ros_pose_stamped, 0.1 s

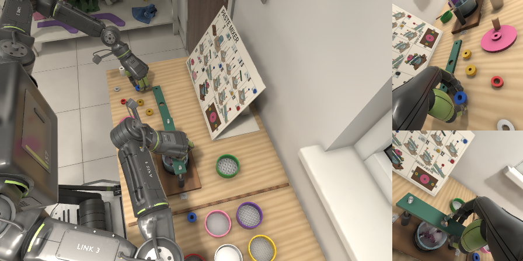R 422 -35 153, 4 7 -100, 100 0 4, 29, tips 15 25 124, 23 70 125, 6 70 125, -10 43 56, -22 42 51. L 349 363 23, 0 0 -100, -64 77 0, 22, tips 14 -28 124, 23 -65 125, 6 -65 125, -10 -43 56, -22 -42 50. Base. Camera 366 -435 916, 15 51 -85, 97 -26 2
right_pose: {position: {x: 0.4218, y: -0.0346, z: 0.1533}, orientation: {x: -0.707, y: -0.706, z: -0.041, w: 0.012}}
right_gripper: {position: 0.0294}
right_thumb: {thumb_x: 0.0147, thumb_y: 0.0254, thumb_z: 0.1240}
right_index: {index_x: 0.0235, index_y: 0.0697, index_z: 0.1253}
right_middle: {middle_x: 0.0060, middle_y: 0.0699, middle_z: 0.1250}
right_ring: {ring_x: -0.0098, ring_y: 0.0430, ring_z: 0.0562}
right_little: {little_x: -0.0219, little_y: 0.0422, little_z: 0.0508}
left_pose: {position: {x: 0.3491, y: 0.3627, z: 0.0235}, orientation: {x: -0.342, y: 0.940, z: -0.002, w: 0.001}}
left_gripper: {position: 0.0223}
left_thumb: {thumb_x: 0.0144, thumb_y: -0.0276, thumb_z: 0.1237}
left_index: {index_x: 0.0233, index_y: -0.0647, index_z: 0.1250}
left_middle: {middle_x: 0.0057, middle_y: -0.0650, middle_z: 0.1248}
left_ring: {ring_x: -0.0101, ring_y: -0.0426, ring_z: 0.0557}
left_little: {little_x: -0.0219, little_y: -0.0418, little_z: 0.0505}
base: {forward: 0.0000, left: 0.0000, turn_left: 0.000}

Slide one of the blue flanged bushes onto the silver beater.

right_pose: {position: {x: 0.4247, y: -0.0356, z: 0.1523}, orientation: {x: -0.707, y: -0.706, z: -0.041, w: 0.012}}
right_gripper: {position: 0.0145}
right_thumb: {thumb_x: 0.0165, thumb_y: 0.0394, thumb_z: 0.1210}
right_index: {index_x: 0.0225, index_y: 0.0626, index_z: 0.1233}
right_middle: {middle_x: 0.0057, middle_y: 0.0647, middle_z: 0.1239}
right_ring: {ring_x: -0.0099, ring_y: 0.0432, ring_z: 0.0561}
right_little: {little_x: -0.0216, little_y: 0.0422, little_z: 0.0507}
left_pose: {position: {x: 0.3490, y: 0.3626, z: 0.0235}, orientation: {x: -0.342, y: 0.940, z: -0.002, w: 0.001}}
left_gripper: {position: 0.0077}
left_thumb: {thumb_x: 0.0151, thumb_y: -0.0396, thumb_z: 0.1208}
left_index: {index_x: 0.0223, index_y: -0.0578, index_z: 0.1231}
left_middle: {middle_x: 0.0064, middle_y: -0.0599, middle_z: 0.1223}
left_ring: {ring_x: -0.0106, ring_y: -0.0421, ring_z: 0.0563}
left_little: {little_x: -0.0215, little_y: -0.0418, little_z: 0.0504}
